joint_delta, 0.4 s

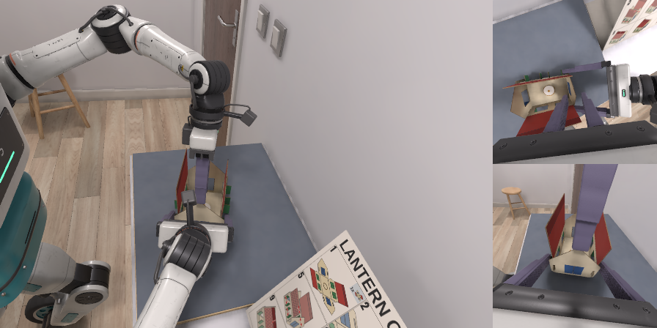R joints 84 46 -91 108 -77 38 -24, 485 -4 81, 19 75 -63, 97 -24 0, 121. L joints 114 16 -103 76 -56 80 42, 488 4 166, -6 -23 -97, -25 -94 24, 33. Torso joints 248. Camera 412 -449 679, 26 70 -67, 96 -24 13

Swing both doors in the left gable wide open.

R501498496499496503503494 L437530515494525465464500
